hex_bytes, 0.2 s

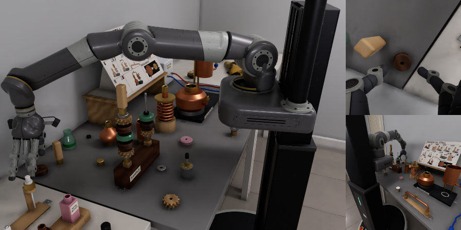R -482 630 930, 0 100 0, 3 0 -100, 65, tips 0 -46 176, 30 124 157, 0 42 178, -30 125 157. Base. Camera 1477, 0 44 90, 100 0 0

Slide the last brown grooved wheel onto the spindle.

8087FB832800800800932800800800800800800800800800800800800800800800
